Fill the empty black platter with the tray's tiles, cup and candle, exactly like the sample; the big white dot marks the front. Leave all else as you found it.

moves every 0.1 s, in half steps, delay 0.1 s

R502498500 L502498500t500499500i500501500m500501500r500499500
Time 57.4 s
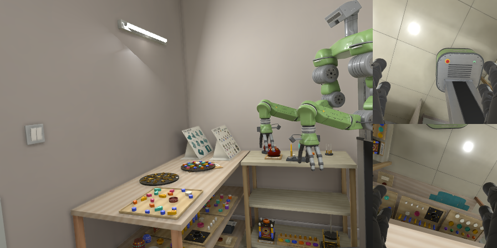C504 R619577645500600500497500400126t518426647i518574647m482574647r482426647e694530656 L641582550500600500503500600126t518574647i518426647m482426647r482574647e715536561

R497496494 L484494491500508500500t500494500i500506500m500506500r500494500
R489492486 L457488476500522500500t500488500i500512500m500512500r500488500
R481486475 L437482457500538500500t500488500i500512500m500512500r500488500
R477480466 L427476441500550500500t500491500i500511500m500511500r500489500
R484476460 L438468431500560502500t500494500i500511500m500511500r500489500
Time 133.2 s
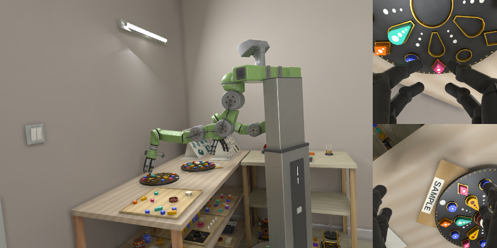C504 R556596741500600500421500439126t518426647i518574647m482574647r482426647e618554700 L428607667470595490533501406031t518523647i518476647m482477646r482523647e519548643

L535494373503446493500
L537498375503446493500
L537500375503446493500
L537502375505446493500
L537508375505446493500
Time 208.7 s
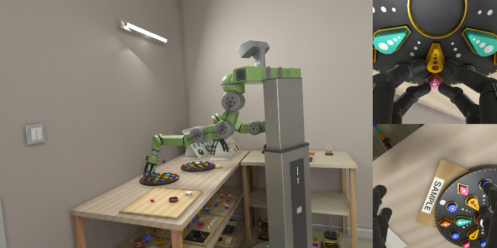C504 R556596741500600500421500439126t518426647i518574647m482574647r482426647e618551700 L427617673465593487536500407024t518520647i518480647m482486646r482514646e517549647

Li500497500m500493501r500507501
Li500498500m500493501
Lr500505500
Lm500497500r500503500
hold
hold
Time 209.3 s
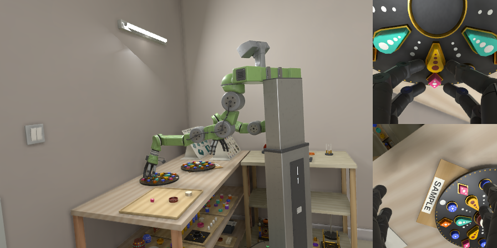C504 R556596741500600500421500439126t518426647i518574647m482574647r482426647e618551700 L427616673465593487536500407029t518522647i518478647m482478647r482521647e517549647

hold
L502496500
L502490500
L502480500
L504470491500502500500
L509466472500506498500
L513470449501512496500
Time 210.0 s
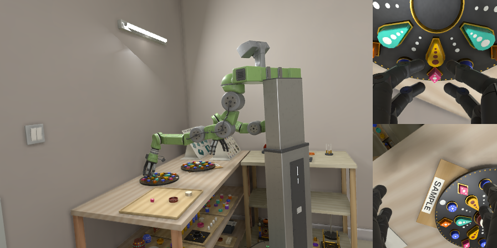C504 R556596742500600500421500439126t518426647i518574647m482574647r482426647e618551700 L427612672465593487535500406029t518522647i518478647m482478647r482522647e519548645

L514478424501516496500
L516486403501520496500
L520490390501524494500
L522490382500526492500
L522492380500528492500
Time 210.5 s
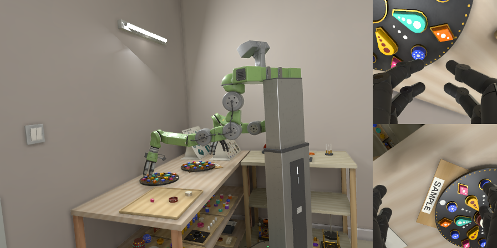C504 R556596741500600500421500439126t518426647i518574647m482574647r482426647e618551700 L432607644468595496514500401029t518522647i518478647m482478647r482522647e527553630

L522494382500528492500
L522496380498526492500
L522498380498526492500
L524504379498528492500
L524506381498528492500
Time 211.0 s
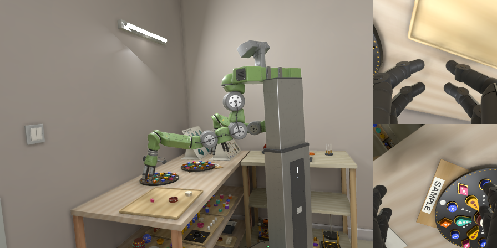C504 R556596741500600500421500439126t518426647i518574647m482574647r482426647e618551700 L437607614474597503490501400029t518522647i518478647m482478647r482522647e530553617

L524512381497526493500
L521516388497524493500
L519518399497524493500
L517522419497518494500
L513526442497512496500
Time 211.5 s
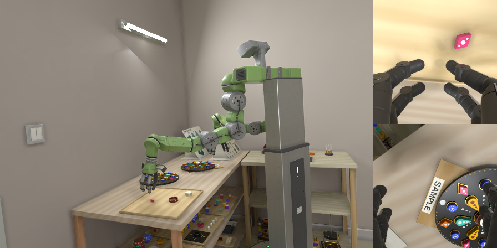C504 R556596741500600500421500439126t518426647i518574647m482574647r482426647e618551700 L443612583483598507465501406029t518522647i518478647m482478647r482522647e526553605

L510520466498508498500
L506508487
hold
hold
hold
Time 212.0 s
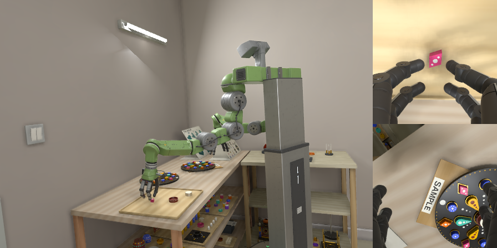C504 R556596742500600500421500439126t518426647i518574647m482574647r482426647e618551700 L444615578484599507462500408029t518522647i518478647m482478647r482522647e525553603

L504512499498502502500t500494500i500506500m500505500r500495500
L504522499498504502500
L502516500t500494500i500506500m500505500r500495500
Lt500498499i500503499m500501499r500499499
Lt500493497i500511496m500510497r500490497
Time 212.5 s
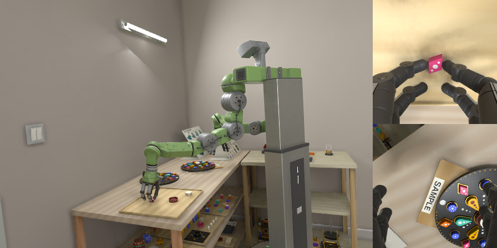C504 R556596741500600500421500439126t518426647i518574647m482574647r482426647e618551700 L444619578484598506460499408017t518516647i518483647m482483647r482517647e526555603

Lt500487495i500519492m500518493r500482493
Lt500482492i500526488m500525489r500475489
L504496499t500481491i500527486m500521489r500480489
L504484499t500483493i500524489m500513494r500487494
L503472504t500486495i500520492m500509496r500491496
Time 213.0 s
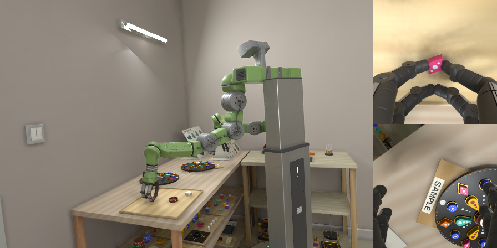C504 R556596741500600500421500439126t518426647i518574647m482574647r482426647e618551700 L444619578484598506460499408012t518514646i518486646m482495642r482505642e526555603

L502466520502504500500t500488495i500517493m500507497r500493497
L504466540502506500500t500490496i500515494m500504498r500496498
L505474566500510500500t500493497i500512496m500501500r500499500
L505484591500514500500t500494498i500509497m500499501r500501501
L505488611500518500500t500495498i500507497m500498501r500503501
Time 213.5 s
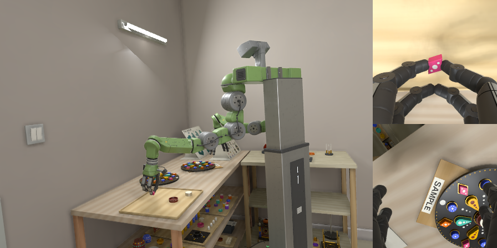C504 R556596741500600500421500439126t518426647i518574647m482574647r482426647e618551700 L444611590484598508455499411013t518514646i518485647m482493643r482507643e529554609

L505490623500520500500t500496499i500507498m500497501r500503501
L505492629502520500500t500497499i500505498m500496501r500504501
L504494628502520498500i500505499
L506494627502522500500m500497501
L506494627502522500500t500496498i500506498m500499500
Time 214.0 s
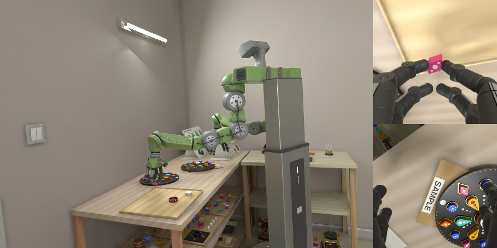C504 R556596741500600500421500439126t518426647i518574647m482574647r482426647e618551700 L445609624486599510439499421015t518515647i518484647m482489645r482511645e531554621

L507496629500520500500t500495498i500508497m500502499r500498499
L505496629500520500500
L505498629502520500500t500493497i500511496m500505498r500495498
L506500627502520500500t500492497i500512495m500505498r500495498
L506500627502520502500
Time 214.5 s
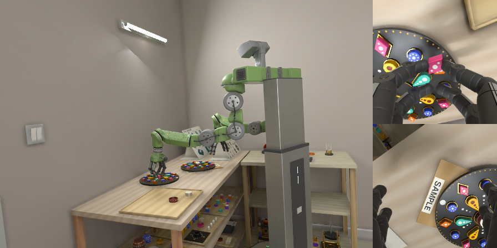C504 R556596741500600500421500439126t518426647i518574647m482574647r482426647e618551700 L446609660489599512425499434014t518515646i518485647m482492644r482508643e527552633

L506500627502520502500
L506502627502520500500i500511496m500502500r500498500
L506504625502520500500
L506506615502520502500
L506508597500516502500t500493498i500509497m500501500r500499500
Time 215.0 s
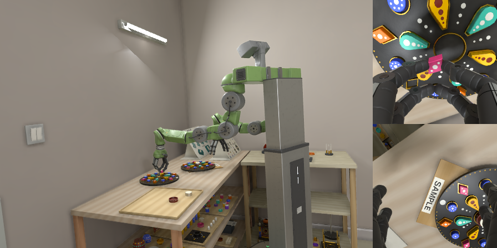C504 R556596742500600500421500439126t518426647i518574647m482574647r482426647e618551700 L447611698492599514413500451013t518515646i518485646m482493644r482507644e519546650

L505508570500512502500t500494498i500508497m500499500r500501500
L503506548502508502500t500495499i500507498m500498501r500502501
L502504522t500496499i500506498m500497501r500503501
Lt500497499i500504499m500496501r500504501
L502498498m500496501r500504501
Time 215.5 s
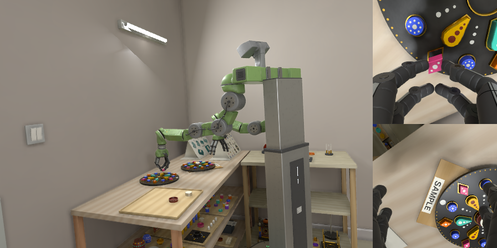C504 R556596741500600500421500439126t518426647i518574647m482574647r482426647e619551700 L447613710492599515410499457014t518515647i518485647m482490645r482510645e516543657

Lt500498499i500503499m500496501r500504501
L502498500e494484503
L502506500t500496498i500505498m500501500r500499500e494486503
Re498496502 L502514500t500494498i500508497m500504499r500496499e493500505
L504518499t500492497i500511496m500507497r500493497
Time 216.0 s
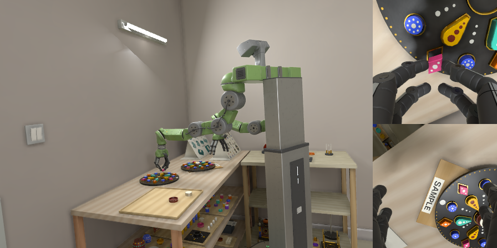C504 R556596741500600500421500439126t518426647i518574647m482574647r482426647e619550700 L447614710492598515410500457015t518515647i518484647m482488645r482512645e516542657

L502510500t500492497i500512496m500507497r500493497
L502508500i500511496m500504498r500496498
L502504500500500500500t500494498i500509497m500500501r500500501
L504502497t500495498i500508497m500499501r500502501
Li500507498m500498501
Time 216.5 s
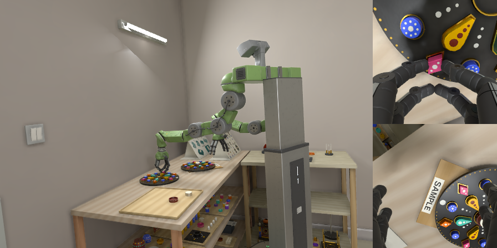C504 R556596741500600500421500439126t518426647i518574647m482574647r482426647e619550700 L447617710492598515410500457014t518514646i518485647m482492644r482507644e515543657

Lt500496499i500506498m500498501r500502501
Li500505498m500497501r500503501
Lt500497499i500504499r500502501
Lt500499500i500501500m500500499r500500499
L502496500t500500499i500499500m500501499r500499499
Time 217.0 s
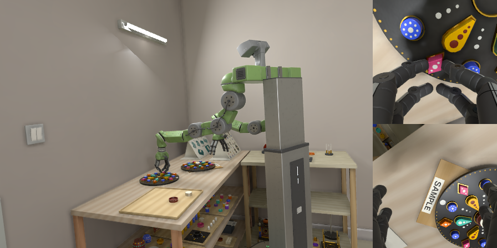C504 R556596741500600500421500439126t518426647i518574647m482574647r482426647e619550700 L447617710492598515410500457015t518515647i518484647m482490645r482510645e515543657

Lt500501500i500499500m500500499r500500499
Lt500502499i500498499m500498500r500502500
Lt500503500i500498500r500503501
L502494500t500504500i500497500m500496501r500504501
L504484499m500494501r500506501
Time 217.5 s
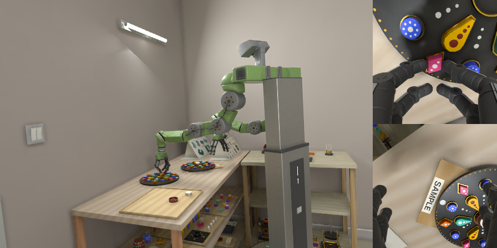C504 R556596741500600500421500439126t518426647i518574647m482574647r482426647e619550700 L447617710492598515410500457020t518518646i518482647m482489644r482511644e515543657

L504474499m500493502r500506501
L504470499m500494502r500506502
L504472499
L502482500m500498501
Lm500498500
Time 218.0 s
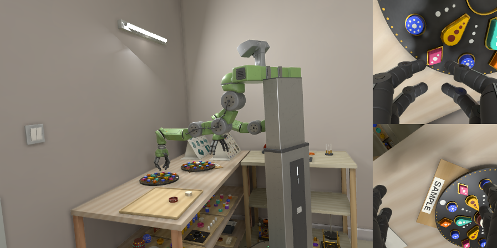C504 R556596741500600500421500439126t518426647i518574647m482574647r482426647e619550700 L447611710492598516410499457024t518520647i518480647m482482646r482519646e516541657

Lr500501500
Lm500499500
L503496495t500502500i500498500m500497500r500503500
L506496478500496500500t500508500i500492500m500492500r500509500
L508496458500492500500t500511500i500489500m500489500r500512500
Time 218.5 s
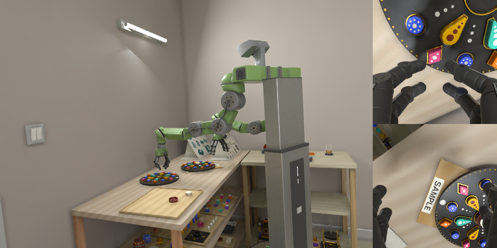C504 R556596742500600500421500439126t518426647i518574647m482574647r482426647e619550700 L447611708492598515410500456029t518523647i518478647m482478646r482522647e517542656

L513496430498488498500
L519494407498482498500
L525496387495478497500r500502500
L528496372495476497500
L529496366495474497500
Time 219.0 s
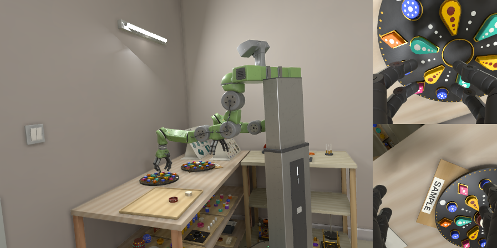C504 R556596741500600500421500439126t518426647i518574647m482574647r482426647e619550700 L452610682491599512419500441047t518531647i518469647m482469647r482532647e528548641

L531498366495474495500
L531498366495474495500
L529500366495474495500
L527502366495474495500
L529504364495474495500
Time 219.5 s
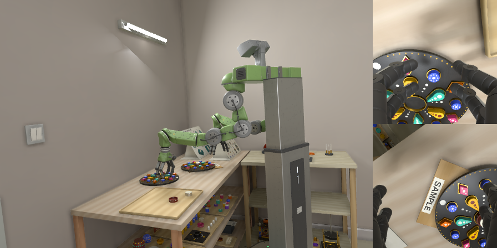C504 R556596741500600500421500439126t518426647i518574647m482574647r482426647e618550700 L460610645492599507436500423047t518531647i518469647m482469647r482532647e541551626

L531508364495474495500
L529510364495474495500
L529510364495474495500
L529510364495474495500
L529512364497476494500
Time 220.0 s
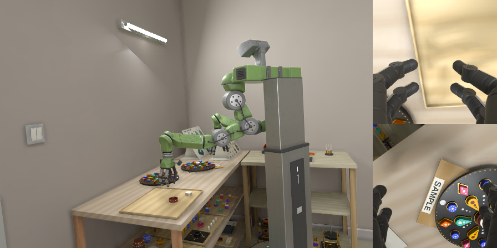C504 R556596741500600500421500439126t518426647i518574647m482574647r482426647e618550700 L468612608496600503457500410047t518531647i518469647m482469647r482532647e547552618

L529514366497476494500
L527512377495476497500
L524512393495480497500
L519508419497486496500
L514504444498490498500
